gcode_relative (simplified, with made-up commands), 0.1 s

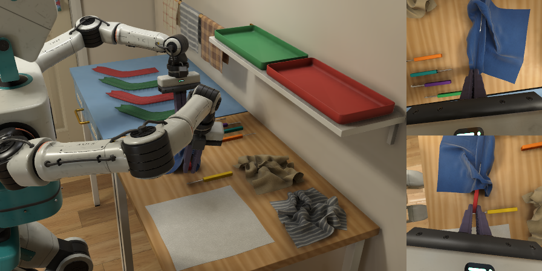R 483 -132 830, -6 31 -95, 96 -26 -14, 10. L 550 105 836, -1 -16 -99, -100 1 1, 2. Base. Camera 96 -1138 1554, 34 80 -50, 92 -39 0

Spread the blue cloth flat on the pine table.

T1 G91 G1 X-0.3 Y-1.5 Z0.0 A0.4 B2.0 C0.0 S0.2
T2 G91 G1 X0.0 Y0.0 Z0.0 A0.0 B0.0 C0.0 S2.3
